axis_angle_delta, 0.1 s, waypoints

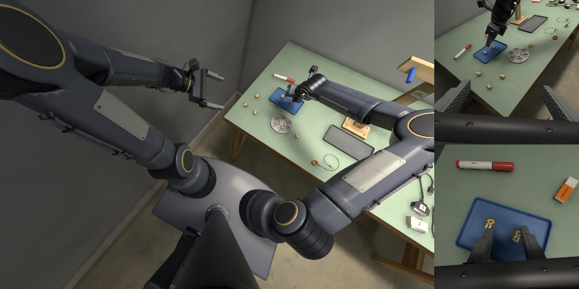R 654 -101 63, 53 10 -84, 18 -98 0, 42. L 379 187 221, 47 -72 -51, -88 -43 -20, 110. Camera 23 25 676, 32 16 -93, 44 -90 0

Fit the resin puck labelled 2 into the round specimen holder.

right position: -0.6 2.4 1.2; rotation: 0.01 0.02 1.00 2.6
left position: -0.1 0.1 0.0
